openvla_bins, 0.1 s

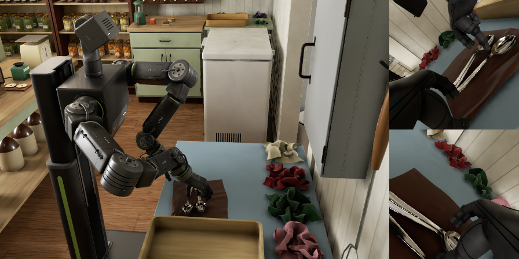R 13 249 1392, -1 88 47, 100 -1 4, 52, tips 13 6 105, 20 71 105, 5 70 105, -8 34 56, -18 33 50. L -75 196 1500, 13 88 45, -98 6 17, 37, tips 12 -14 104, 20 -64 106, 5 -64 105, -8 -34 56, -18 -33 50. Base. Camera 1675, -3 -88 -47

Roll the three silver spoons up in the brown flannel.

130 130 126 127 126 129 143 128 128 128 128 127 128 128 128 128 128 128 128 128 128 128 128 128 128 128 128 128 119 128 128 128 128 128 128 128 128 128 128 128 128 128 128 128 128 128 128
